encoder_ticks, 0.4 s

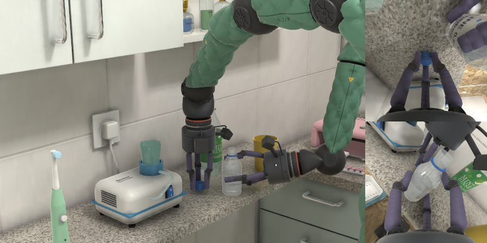R joints 9 39 66 73 143 67 -80, 571 -6 980, 83 53 -19, 39 -29 88, 63. L joints -9 55 32 50 -27 49 136, 630 44 954, -1 0 -100, -95 -32 1, 26. Torso joints 402. Camera -232 1017 1463, 66 -70 -26, -73 -68 -2
2151,2487,2802,2875,3673,2811,1139,63,1950,2676,2414,2620,1743,2605,3600,26,402

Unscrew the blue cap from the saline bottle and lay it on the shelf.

2151,2489,2802,2873,3672,2810,1140,53,1953,2687,2416,2614,1739,2596,3602,0,402
